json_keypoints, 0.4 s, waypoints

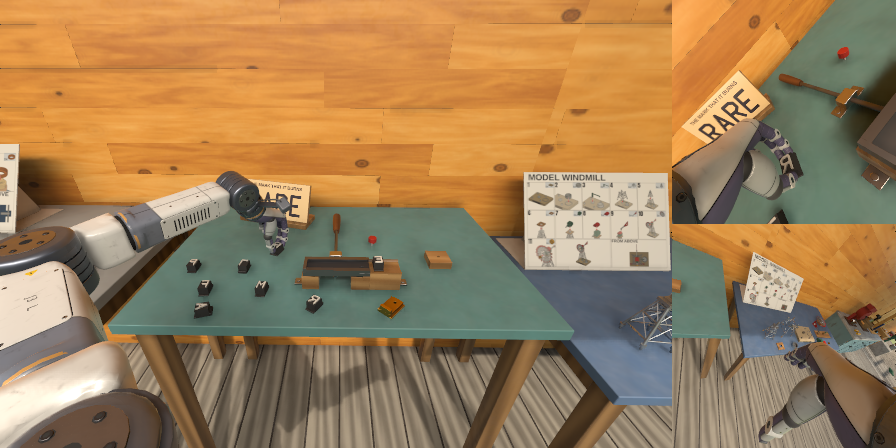R 537 -198 332, 0 0 -100, 100 0 0, 96, tips 15 -12 123, 21 106 124, 4 106 125, -13 107 122, -28 104 102. L 500 633 60, 0 0 -100, -92 -39 0, 23, tips 15 -26 124, 24 -63 126, 7 -64 125, -10 -40 59, -21 -40 53. Head 42 28. Camera 117 62 481, 65 59 -47, 67 -74 0
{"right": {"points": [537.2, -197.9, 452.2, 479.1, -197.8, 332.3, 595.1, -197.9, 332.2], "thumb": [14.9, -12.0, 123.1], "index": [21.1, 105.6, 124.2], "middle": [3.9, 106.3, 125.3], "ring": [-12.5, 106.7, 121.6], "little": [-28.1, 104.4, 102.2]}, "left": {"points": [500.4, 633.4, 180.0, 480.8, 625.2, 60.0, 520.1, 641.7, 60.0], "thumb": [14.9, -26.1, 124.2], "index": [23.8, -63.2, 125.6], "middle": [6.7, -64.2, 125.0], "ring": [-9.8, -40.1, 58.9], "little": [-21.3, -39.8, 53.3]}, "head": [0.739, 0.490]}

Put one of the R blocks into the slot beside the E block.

{"right": {"points": [537.3, -198.8, 452.0, 479.2, -198.7, 332.1, 595.2, -198.7, 332.0]}, "left": {"points": [539.4, 547.3, 240.0, 526.7, 539.9, 120.1, 551.1, 553.5, 119.9], "thumb": [16.9, -48.3, 116.9], "index": [22.0, -51.1, 121.6], "middle": [6.0, -54.3, 121.1], "ring": [-9.8, -41.1, 56.7], "little": [-21.2, -40.6, 52.0]}}
